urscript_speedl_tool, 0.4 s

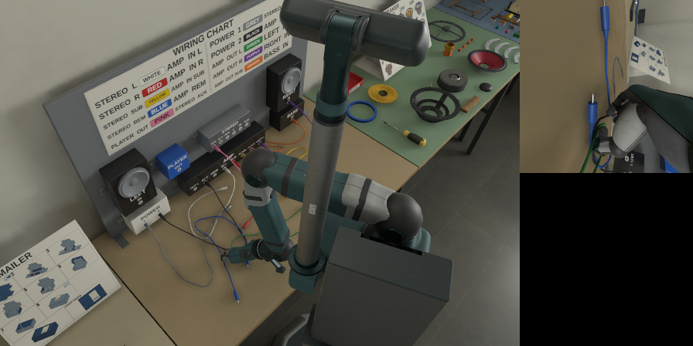R -90 1319 753, -25 71 66, -93 0 -36, 15, tips 17 26 106, 17 69 108, 6 43 71. Base. Camera 1326, 0 77 64, 100 0 0

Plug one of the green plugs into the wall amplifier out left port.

speedl(in_tool([-0.004, 0.000, -0.003, 0.00, 0.00, 0.00]), a=5)
rq_move(198)
set_thumb([0.000, -0.005, 0.000])
set_index([0.000, 0.000, 0.000])
set_middle([-0.001, 0.000, 0.006])
set_base([0.000, 0.000, 0.000])
